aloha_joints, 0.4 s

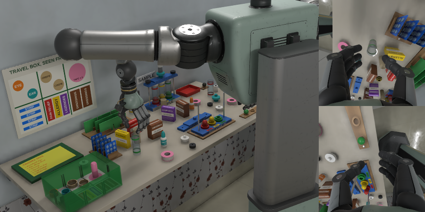R joints 94 43 -119 121 -64 -10 -27, 408 -195 991, -1 3 -100, -98 -20 0, 34, tips 0 -27 145, 23 25 146, 0 25 147, -23 25 146. L joints 105 68 -123 126 -71 -4 0, 380 334 1032, -3 -2 -100, 82 57 -4, 49, tips 0 34 145, 23 -32 147, 0 -33 147, -23 -32 147. Torso joints 899. Base. Camera -948 741 1759, 84 -33 -42, -39 -92 -6
[1.832, 1.193, -2.147, 2.198, -1.242, -0.075, -0.006, 0.39, 0.000, 0.034, 0.145, 0.023, -0.032, 0.147, 0.000, -0.033, 0.147, -0.023, -0.032, 0.147, 1.644, 0.753, -2.069, 2.116, -1.125, -0.168, -0.469, 0.27, 0.000, -0.027, 0.145, 0.023, 0.025, 0.146, 0.000, 0.025, 0.147, -0.023, 0.025, 0.146, 0.899, 0.000, 0.000, 0.000]

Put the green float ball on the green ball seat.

[1.832, 1.194, -2.147, 2.200, -1.243, -0.075, -0.005, 0.39, 0.000, 0.035, 0.145, 0.023, -0.032, 0.147, 0.000, -0.032, 0.147, -0.023, -0.032, 0.147, 1.626, 0.789, -2.092, 1.973, -1.099, -0.150, -0.638, 0.27, 0.000, -0.026, 0.145, 0.023, 0.024, 0.146, 0.000, 0.025, 0.146, -0.023, 0.024, 0.146, 0.899, 0.000, 0.000, 0.000]
